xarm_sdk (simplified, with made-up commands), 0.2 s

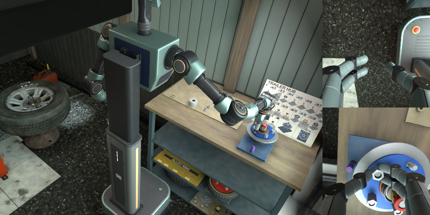R 415 -577 982, 8 2 -100, 96 25 9, 10, tips 0 -14 145, 12 13 146, -12 14 146. L 105 330 659, -2 12 -99, -8 -99 -12, 30, tips 0 24 145, 12 -23 147, -12 -23 147. Base. Camera -888 -794 2028, 64 45 -62, 61 -79 6
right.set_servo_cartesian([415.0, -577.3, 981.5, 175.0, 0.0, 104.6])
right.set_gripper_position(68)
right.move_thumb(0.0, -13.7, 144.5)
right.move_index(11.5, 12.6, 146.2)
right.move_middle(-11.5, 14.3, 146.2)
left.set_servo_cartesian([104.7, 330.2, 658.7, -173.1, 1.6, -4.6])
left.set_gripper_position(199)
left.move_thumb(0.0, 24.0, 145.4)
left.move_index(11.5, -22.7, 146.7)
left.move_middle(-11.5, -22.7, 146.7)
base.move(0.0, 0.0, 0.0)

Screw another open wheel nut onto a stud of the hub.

right.set_servo_cartesian([414.9, -576.2, 982.3, 175.1, -0.1, 77.2])
right.set_gripper_position(0)
right.move_thumb(0.0, -5.2, 141.3)
right.move_index(11.5, 5.6, 143.6)
right.move_middle(-11.5, 6.3, 143.3)
left.set_servo_cartesian([104.5, 330.2, 658.7, -173.1, 1.5, -4.6])
left.set_gripper_position(200)
left.move_thumb(0.0, 24.3, 145.5)
left.move_index(11.5, -23.0, 146.8)
left.move_middle(-11.5, -23.0, 146.8)
base.move(-0.2, 0.1, 0.0)
